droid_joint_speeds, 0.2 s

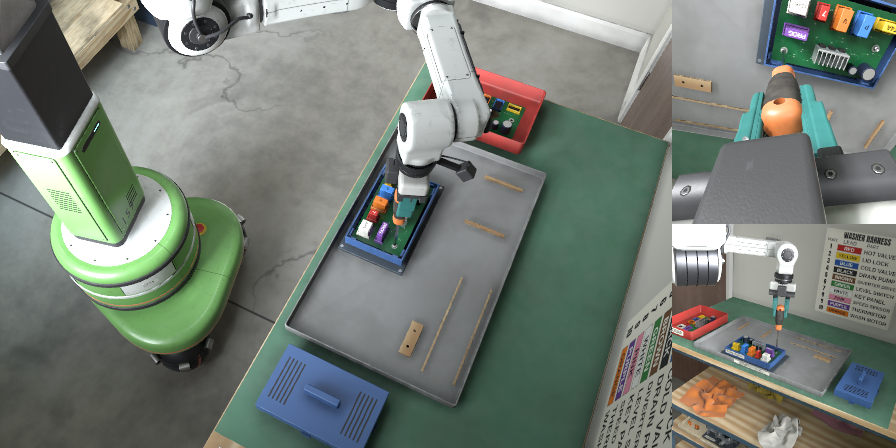R joints -38 87 94 105 -89 -88 103, 738 -113 202, -5 -1 -100, -19 98 0, 31. Torso joints 518. Base. Camera 770 -750 1187, -13 49 -86, 97 24 -1

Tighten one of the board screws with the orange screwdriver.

[0.09, 0.01, 0.05, -0.02, 0.04, -0.02, 1.82, 1.00, 0.020, 0.000, 0.000, 0.00]
